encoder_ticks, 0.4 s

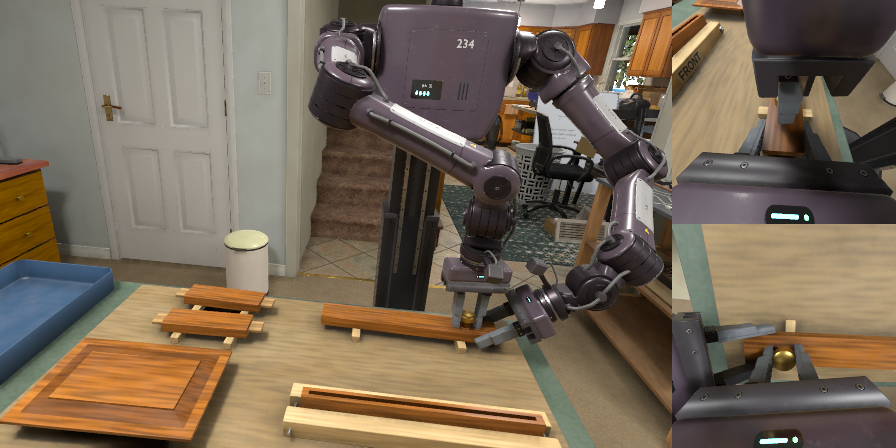R joints 75 0 -109 77 -69 -10 -16, 409 57 59, 0 0 -100, 7 -100 0, 30. L joints 26 43 -54 80 -56 17 8, 408 85 35, -6 -82 -58, -100 7 0, 49. Torso joints 850. Base. Camera 1075 -174 495, -93 -4 -36, -6 100 5
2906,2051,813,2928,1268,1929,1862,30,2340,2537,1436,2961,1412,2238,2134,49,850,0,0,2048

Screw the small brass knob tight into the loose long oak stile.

2869,2061,862,2918,1234,1887,2096,22,2341,2536,1436,2958,1410,2242,2132,39,850,0,0,2048
